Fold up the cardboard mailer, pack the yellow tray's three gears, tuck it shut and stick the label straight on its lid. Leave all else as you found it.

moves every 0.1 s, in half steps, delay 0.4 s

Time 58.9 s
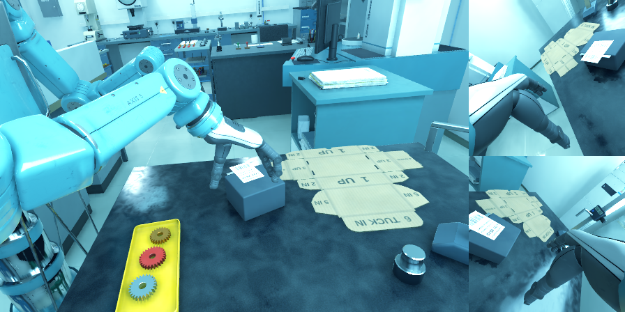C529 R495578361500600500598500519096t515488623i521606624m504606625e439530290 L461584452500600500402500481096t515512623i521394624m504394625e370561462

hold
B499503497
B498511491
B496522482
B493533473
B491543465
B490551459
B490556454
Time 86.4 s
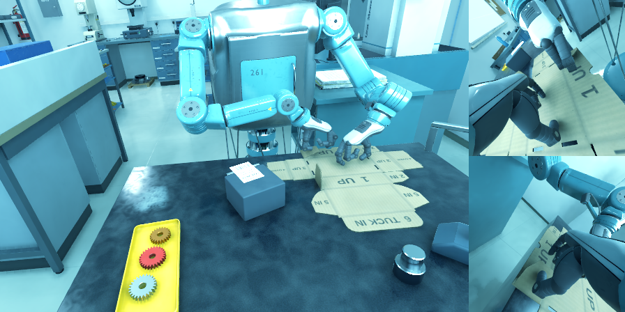C529 R560619457509600501599491505025t516519607i516575608m506543575e460577450 L580620439500600499594501535036t514488613i515417614m506457575e620589511

R483484498500500504500
R465466499498500508500
R451468496
R443478495t501499500
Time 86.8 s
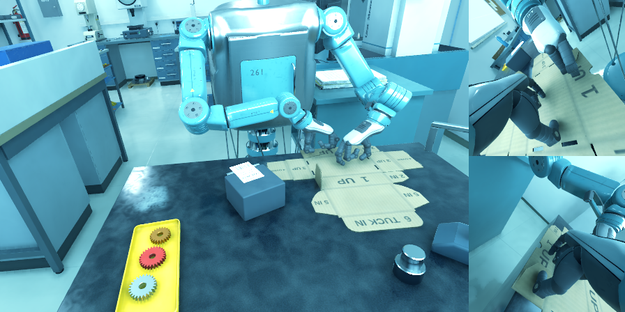C529 R561620457509600501599491505025t516519606i516575608m506543575e461578450 L580620439500600499594501535036t514488613i515417614m506457575e620589511

R444472495502500501500
R451460492
R449468468 Lt501502500
R440488444501500498500
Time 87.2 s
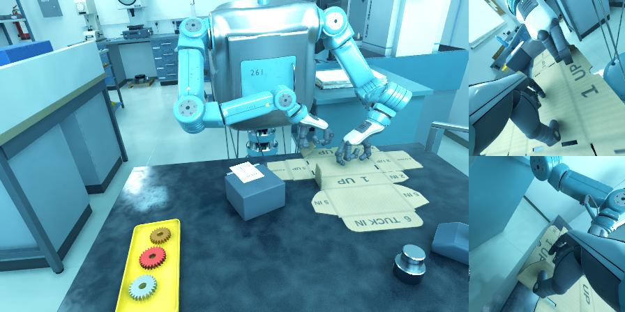C529 R554615457505600499600495505025t516519607i516575608m506543575e456576448 L580620439500600499594501535036t514488613i515417614m506457575e620589511

R436502434
R434510435501500498500 Lt501502501i497488503
R434520439501500498500
R435530442501500498500
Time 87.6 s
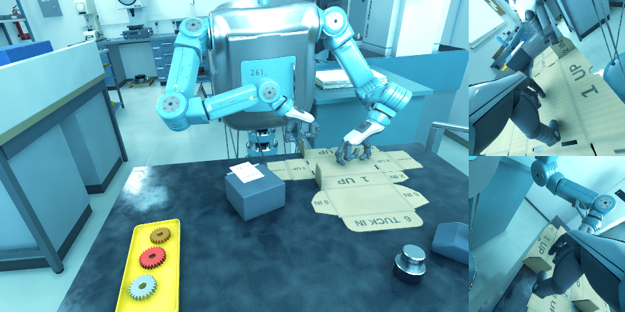C529 R542608455505600500600495505025t516519607i516575608m506543575e445571447 L580620439500600499594501535036t514488612i515417614m506457575e620589511

R442534450501500498500
R455536460
R474542476
R492544489e499506506
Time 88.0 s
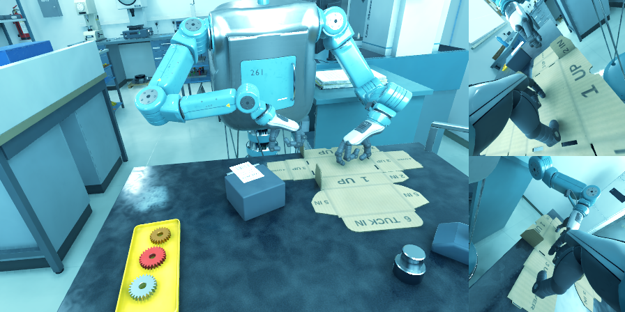C529 R528610442507600500600493505025t516519607i516575608m506543575e430566449 L580620439499600499594501535036t514488612i515417614m506457575e620589511

R501530498 Li498487502
R503512499500500500500
hold
Lt502502500
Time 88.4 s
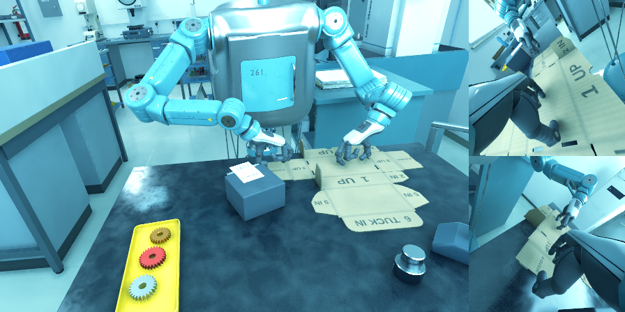C529 R518617434509600500600491505025t516519607i516575608m506543575e423565452 L580620439499600499594501535036t514488612i515418614m506457575e620589511

hold
R501508498 Li498487502
R504516497
R505514498
R507506499 Lt501501500
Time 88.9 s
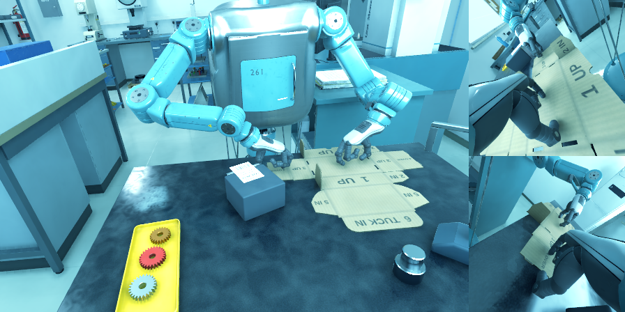C529 R519621434509600500600491505025t516519607i516575608m506543575e424566453 L580620439499600499594501535036t514489612i515417614m506457575e620589511

R512506499
R512506499t499500500 Lt501500500
R507504499
R503500499
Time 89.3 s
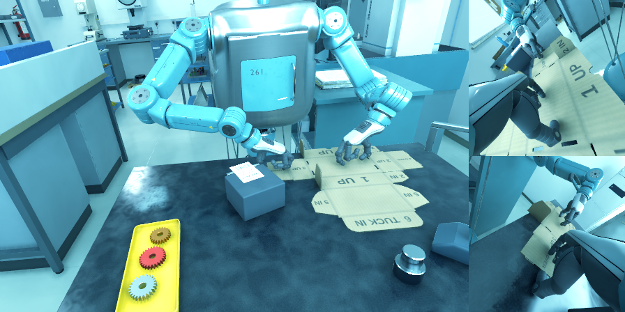C529 R519622434508600500600492505026t517518606i516575608m506543575e424567453 L580620439499600499594501535037t515489612i515417614m506457575e620589511

R503492499
R505482498501500498500t500501500
R510472498501500494500
R516464499502500487500 Lt500499501i497487503
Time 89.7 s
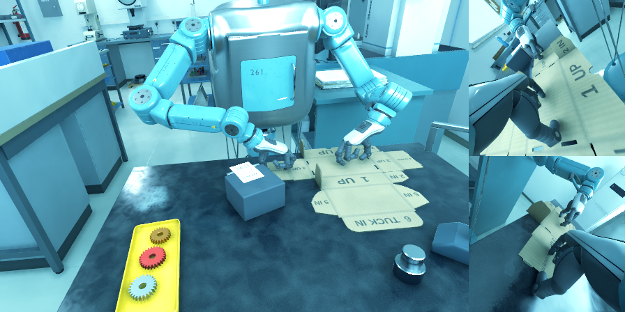C529 R521622434508600500600492505026t516518606i516575608m506543575e426567452 L580620439499600499594501535037t515489612i515417614m506457575e620589511

R522460500502500481500
R530458501502500477500t499504498
R538466500501500474500 Lt501499500
R541480502502500472500
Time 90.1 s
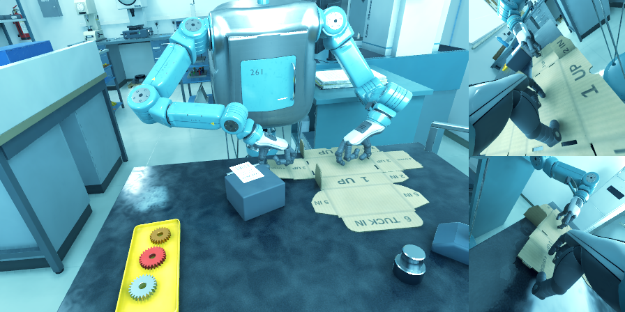C529 R521618434511599500599489505027t516517608i516575608m506543575e425566452 L580620439499600499594501535037t515489612i515417614m506457575e620589511

R541494502502498472500t499504499
R531504500502498477500
R486514498502500501500
R442526496499500524500t500497501 Li498487502
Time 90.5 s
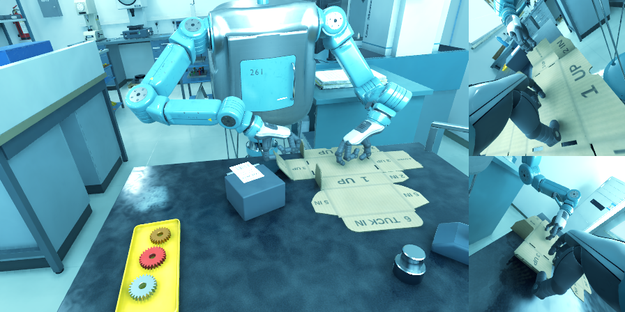C529 R527609434527596501596473504026t517518606i516575608m506543575e424566453 L580620439499600499594501535036t515488612i515417614m506457575e620589511

R438544495499500535500
R458558495500500533500t500497501
R482558496500500522500t500498501
R497550496 Lt500501500i498487502
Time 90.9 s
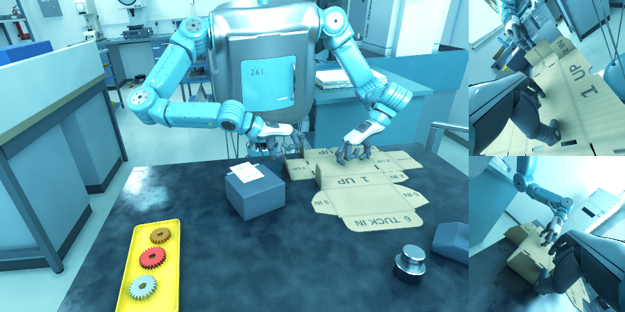C529 R528608434533594501594467505021t516523605i516575608m506543575e424568454 L580620439499600499594501535036t515488612i515417614m506457575e620589511

R513532500
R525512499e520506490
R531502500
R531496500
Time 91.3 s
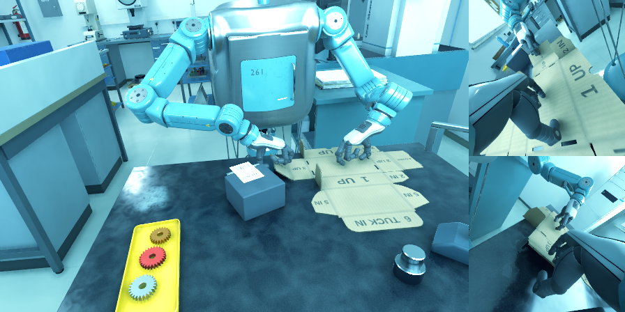C529 R520619434514599501599486505025t516519606i516575608m506543575e423566454 L580620439499600499594501535036t515488612i515417614m506457575e620589511

R525474499
R523452498
R531440500500500496500
R542438500500500491500 Lt499501500
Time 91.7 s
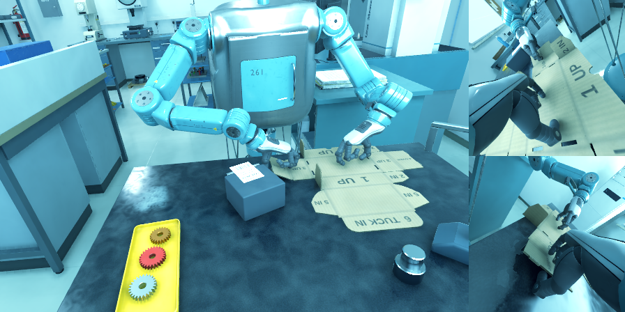C529 R525622434514599501599486505025t516519606i516575608m506543575e427568452 L580620439499600499594501535036t515488612i515417614m506457575e620589511

R554446499502500487500
R558456499502500483500
R559468502501500479500
R557476501501500474500
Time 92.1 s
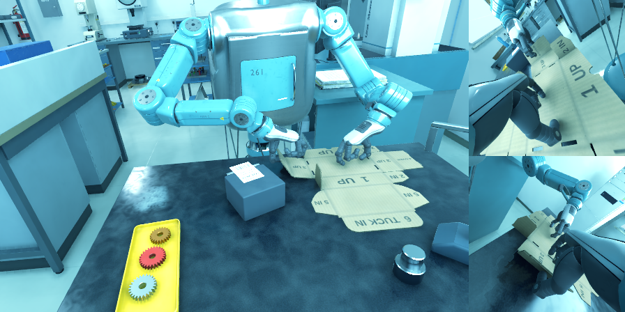C529 R531611435516599501599484505026t516518607i516575608m506543575e430567449 L580620439499600499594501535036t515488612i515417614m506457575e620589511

R555484500502500472500
R551492500502500472500t501500499 Lt500499500
R547498500501500474500
R538502500501500479500
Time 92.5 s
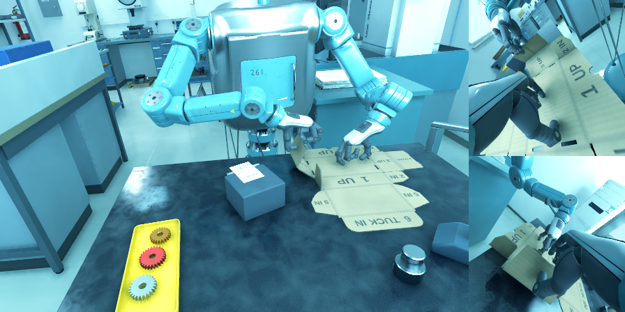C529 R544602435529596501596471505026t516518607i516575608m506543575e437568447 L580620439499600499594501535037t515489612i515417614m506457575e620589511

R523504498
R508504497500500496500t501500500
R501504498
hold
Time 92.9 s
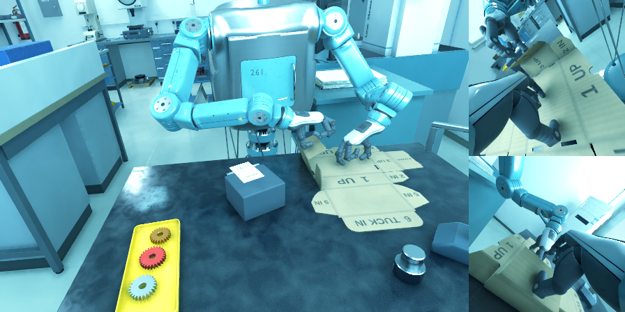C529 R555600436547588502588453504025t517519606i516575608m506543575e442573449 L580620439499600499594502535036t515488612i515417614m506457575e620589511

R501500498
R501482498501500507500
R502462496499500515500 Lt501500500
R496456494499502521500
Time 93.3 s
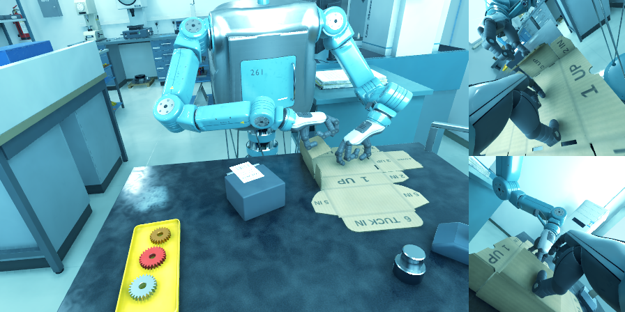C529 R557600436550587502586450504025t517519606i516575608m506543575e443574450 L580620439499600499594502535036t515488612i515417614m506457575e620589511

R491460496499502524500e512456466
R501466498499500524500e525454466
R514474498499500524500t499500501
R512488497498500517500 Lt500501501
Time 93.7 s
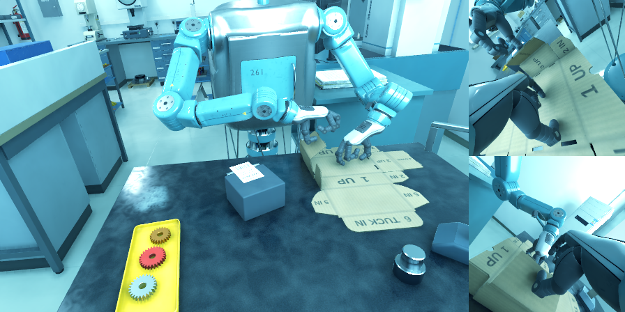C529 R557594436543590502590457505025t517519606i516575608m506543575e444572447 L580620439499600499594502535036t515488612i515417614m506457575e620589511

hold
R499500497 Lt500502502
hold
hold
